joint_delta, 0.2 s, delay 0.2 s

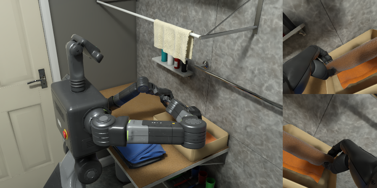R joints 93 39 -104 108 -147 59 -87, 559 -99 992, 27 16 -95, 96 0 28, 13, tips 15 31 125, 21 59 126, 4 60 126, -13 53 122, -28 54 109. L joints 39 18 -30 109 13 -82 38, 559 109 993, 27 -15 -95, -96 0 -28, 14, tips 15 -30 125, 21 -60 126, 4 -59 126, -13 -53 122, -27 -54 109. Torso joints 328. Base. Camera -288 -1031 1806, 44 77 -46, 86 -50 -1

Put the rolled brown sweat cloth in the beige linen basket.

R488498496489495491499487t500505499i500497499m499498499r500499500l500500500 L491497496488495512500486t500496499i500502499m500502498r500501500l500500500 B500500500
